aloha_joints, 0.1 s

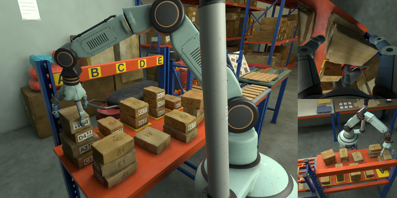R joints -42 24 83 -19 56 50, 457 355 225, 24 0 -97, 97 1 24, 121, tips 0 -68 147, 58 34 147, -60 34 147. Torso joints 239. Base. Camera -238 573 545, 68 -63 -37, -68 -73 -2
[-0.735, 0.427, 1.456, -0.327, 0.975, 0.869, 0.85, 0.000, -0.068, 0.147, 0.058, 0.034, 0.147, -0.060, 0.034, 0.147, 0.239, 0.000, 0.000, 0.000]

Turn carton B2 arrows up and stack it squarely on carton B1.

[-0.730, 0.440, 1.486, -0.335, 0.933, 0.877, 0.82, 0.000, -0.070, 0.147, 0.054, 0.032, 0.147, -0.057, 0.033, 0.147, 0.239, 0.000, 0.000, 0.000]
